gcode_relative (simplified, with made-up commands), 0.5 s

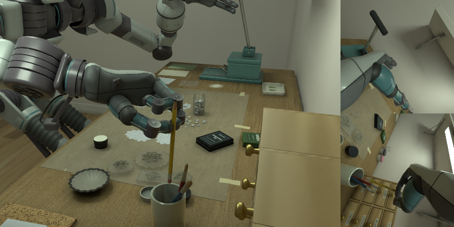R 757 -672 229, 87 -36 -35, 41 91 8, 0, tips 24 47 133, 28 67 135, 9 56 81. L 683 209 364, 63 -76 -20, -71 -65 26, 119, tips 21 13 152, 30 -130 154, 6 -130 154. Camera 885 -1115 451, -27 88 -39, 96 30 0

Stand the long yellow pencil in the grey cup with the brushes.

T1 G91 G1 X10.1 Y-13.0 Z-5.6 A-0.2 B0.7 C-0.7 S0.0
T2 G91 G1 X0.0 Y-0.1 Z0.0
